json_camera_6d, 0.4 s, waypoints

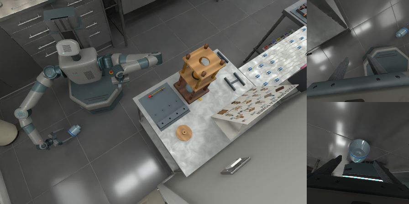R -896 327 1770, 48 -29 83, -77 -60 24, 128. L -250 -116 1418, -2 39 92, -97 22 -12, 73. Base. Camera 1901, 2 -39 -92
{"right": {"position": [-0.896, 0.327, 1.770], "rotation": [-0.430, 0.749, 0.504, -0.766, -0.598, 0.235], "gripper": 0.128}, "left": {"position": [-0.250, -0.116, 1.418], "rotation": [0.251, 0.894, -0.370, -0.968, 0.224, -0.115], "gripper": 0.073}, "base": [0.000, 0.000, 0.000]}

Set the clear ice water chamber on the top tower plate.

{"right": {"position": [-0.855, 0.313, 1.870], "rotation": [-0.430, 0.749, 0.504, -0.766, -0.598, 0.236], "gripper": 0.128}, "left": {"position": [-0.250, -0.116, 1.418], "rotation": [0.251, 0.894, -0.370, -0.968, 0.224, -0.115], "gripper": 0.073}, "base": [0.000, 0.000, 0.000]}
